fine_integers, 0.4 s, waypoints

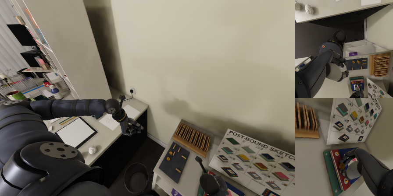R 405 -223 61, 0 0 -100, 61 -80 0, 14, tips 10 32 124, 25 63 125, 5 59 124, -10 41 57, -22 42 51. L 388 235 305, 33 -81 -49, 19 -45 87, 17, tips 15 -31 125, 24 -62 126, 6 -63 125, -10 -40 66, -21 -39 60. Base. Camera 125 41 809, 67 37 -64, 48 -88 0
40489,-22320,6099,29751,10025,-30,1414,1021,3178,12392,2500,6251,12548,498,5932,12445,-965,4051,5708,-2192,4193,5124,38802,23489,30477,20493,4052,2381,1656,1480,-3094,12464,2400,-6228,12561,637,-6273,12505,-952,-4031,6628,-2104,-3883,5989,0,0,0

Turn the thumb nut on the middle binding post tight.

40522,-22235,6098,29748,10051,-23,2621,1422,2595,12393,2396,6691,12551,597,6752,12445,-965,4145,6248,-2093,3967,5662,38818,23519,30465,20491,4054,2379,1646,1551,-3153,12383,2402,-6222,12562,642,-6372,12505,-955,-4039,6636,-2083,-3875,5986,1,-2,1
